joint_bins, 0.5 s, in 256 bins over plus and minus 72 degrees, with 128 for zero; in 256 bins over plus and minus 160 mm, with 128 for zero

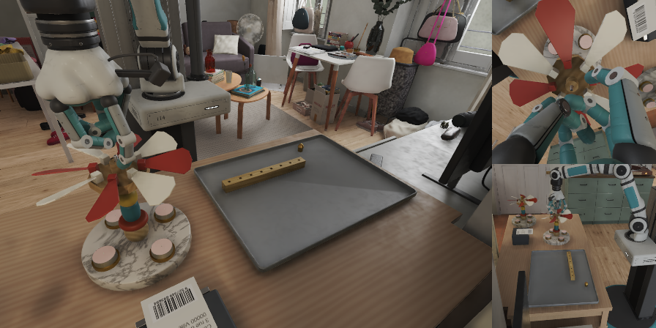R joints 26 20 86 0 74 60, 560 -243 219, 0 0 -100, 8 -100 0, 25, tips 0 29 98, 37 -12 146, 5 -15 115, -4 -17 113, -37 -12 147. Torso joints 580. Base. Camera 959 -258 431, -68 47 -56, 55 83 3

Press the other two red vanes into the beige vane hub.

128 128 130 128 126 118 50 128 128 128 128 128 128 128 128 128 128 128 128 128 128 128 128 128 128 128
